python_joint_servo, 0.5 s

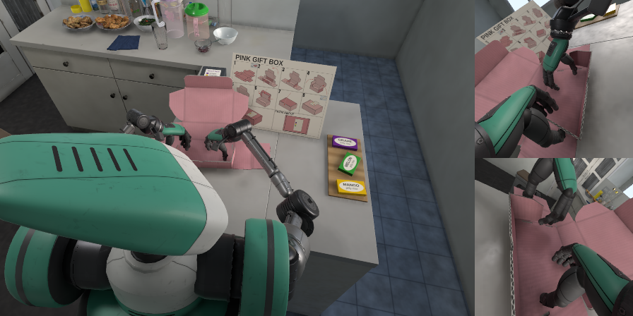R joints 62 23 -49 80 58 -67 -14, 610 -35 817, 1 0 -100, 61 79 1, 70, tips 14 3 124, 21 88 125, 4 88 125, -12 90 122, -28 91 108. L joints 56 32 -37 92 66 -75 -10, 575 96 860, -7 -10 -99, -67 74 -3, 39, tips 14 -13 124, 21 -67 126, 4 -68 125, -13 -67 122, -28 -72 110. Torso joints 196. Base. Camera -133 -155 1672, 64 3 -76, 7 -100 2
right.servo_j([1.084, 0.401, -0.849, 1.402, 1.018, -1.167, -0.240])
right.gripper.move(0.070)
right.move_thumb(0.014, 0.003, 0.124)
right.move_index(0.021, 0.088, 0.125)
right.move_middle(0.004, 0.088, 0.125)
right.move_ring(-0.012, 0.090, 0.122)
right.move_little(-0.028, 0.091, 0.108)
left.servo_j([0.974, 0.561, -0.644, 1.610, 1.143, -1.309, -0.173])
left.gripper.move(0.039)
left.move_thumb(0.014, -0.013, 0.124)
left.move_index(0.021, -0.067, 0.126)
left.move_middle(0.004, -0.068, 0.125)
left.move_ring(-0.013, -0.067, 0.122)
left.move_little(-0.028, -0.072, 0.110)
torso.move(0.196)
base.move(0.000, 0.000, 0.000)

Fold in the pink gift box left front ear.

right.servo_j([1.067, 0.404, -0.849, 1.396, 1.017, -1.144, -0.253])
right.gripper.move(0.068)
right.move_thumb(0.015, 0.005, 0.125)
right.move_middle(0.004, 0.089, 0.125)
left.servo_j([0.983, 0.465, -0.689, 1.514, 1.221, -1.353, -0.259])
left.gripper.move(0.005)
left.move_thumb(0.016, -0.040, 0.120)
left.move_index(0.021, -0.055, 0.123)
left.move_middle(0.004, -0.061, 0.123)
left.move_ring(-0.013, -0.066, 0.121)
left.move_little(-0.028, -0.068, 0.110)
